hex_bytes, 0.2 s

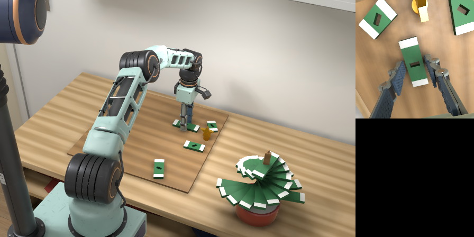R 75 1073 1359, 0 100 0, -38 0 -93, 43. Base. Camera 1105, 2 61 79, 100 -4 0

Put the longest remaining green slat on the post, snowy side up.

800802807800800800D5B800800800
